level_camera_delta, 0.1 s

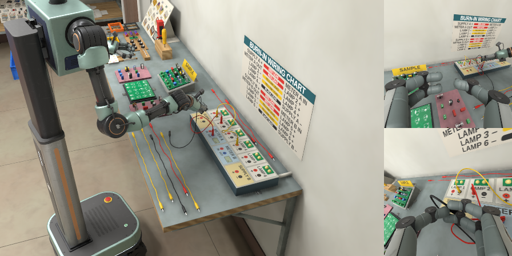R 41 1018 1593, 40 55 73, 64 40 -66, 0, tips 0 -6 129, 12 7 130, -12 -2 128. L -295 874 1846, 94 33 -1, -1 0 -100, 18, tips 0 18 130, 12 -17 130, -12 -17 130. Base. Camera 1197, 0 59 81, 100 0 0

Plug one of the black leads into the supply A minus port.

R509525533526511507500t500513490i500487492m500493494 L500500500500500500501t500501499i500500500m500500500 B500500500
